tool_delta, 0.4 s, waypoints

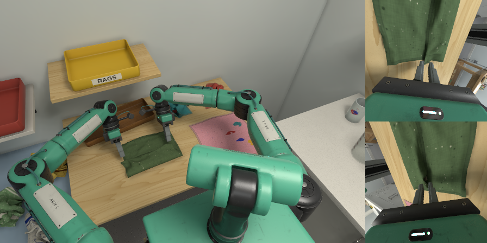R -63 874 684, 16 85 -51, -32 53 78, 13. L -260 875 598, 25 84 -48, 33 -54 -78, 13. Base. Camera 921, 0 74 67, 100 -1 0

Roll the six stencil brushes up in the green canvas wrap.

R490533491450497498517 L512471492551496501517 B500500500
